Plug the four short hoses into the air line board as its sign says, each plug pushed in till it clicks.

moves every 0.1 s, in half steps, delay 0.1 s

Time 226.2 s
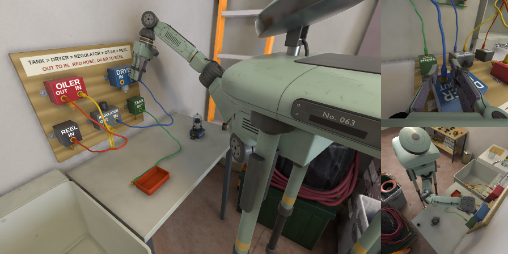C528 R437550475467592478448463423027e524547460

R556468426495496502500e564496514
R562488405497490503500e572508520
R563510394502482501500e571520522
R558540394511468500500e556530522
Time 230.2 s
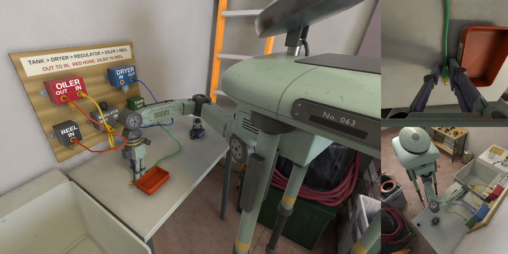C528 R442635399500599484583491445019e511585466

hold
hold
hold
hold
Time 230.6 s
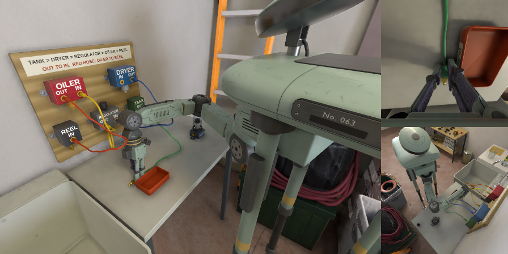C528 R442635399500599484583491445014e511585466

hold
R502492501
R500482504
R500460515502504501500
R502438527504508500500
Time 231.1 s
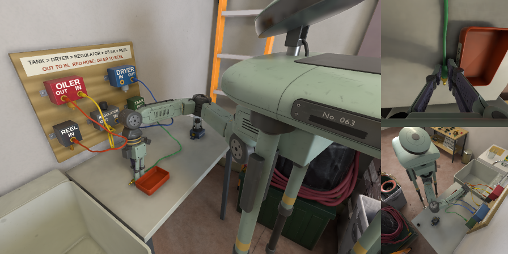C528 R442633399500599484583491445013e511584466

R504410541507522499500e519440502
R505394550507536499500e528426501
R506380553510554498500e530412495
R505378550510568498500e529410488
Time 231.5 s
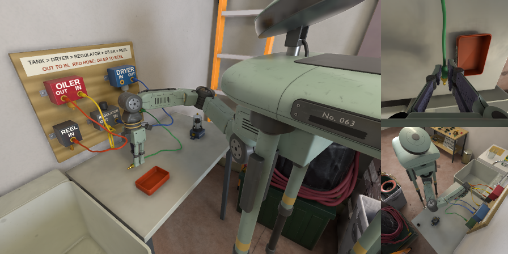C528 R442616407498599488574493433013e515574466

R500376546508574501500e529410484
R499378543505576504500e532416481
R498378545498578506500e536424481
R497386547490574509500e541440485
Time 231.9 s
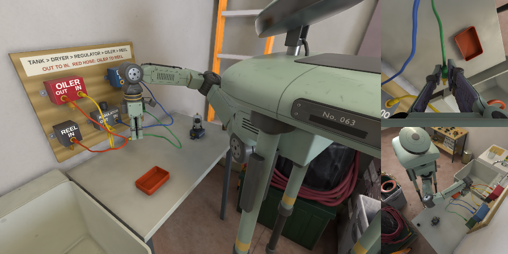C528 R443591417493600495532498405013e522556463

R495390557484574513500e546452489
R497402564480572511500e544464493
R497412579479568508500
R494418595480564507500e515494500
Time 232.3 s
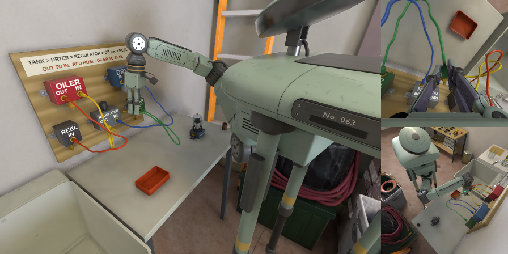C528 R442569427483598491481488403013e531545461

R486438603485550504500e493506501
R476454607488536502500e478502495
R467472592495520502500e468494488
R460484572499508502500e462494486
